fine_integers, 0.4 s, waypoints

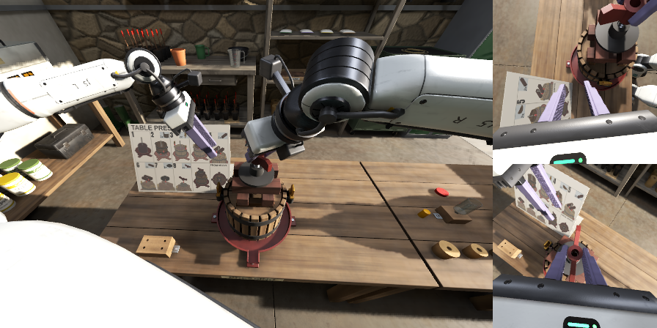R 439 139 346, 37 44 -82, 76 -65 0, 34. L 468 304 289, 23 -34 -91, -83 -56 0, 43. Base. Camera 144 34 617, 65 30 -70, 42 -91 0
43881,13913,34604,-25208,-11653,-7968,3350,46843,30354,28853,25507,-13618,5569,4314,0,0,0

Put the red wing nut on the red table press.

43962,13835,34895,-26797,-9168,-8480,68,46860,30345,28859,25505,-13616,5569,4314,-3,2,0
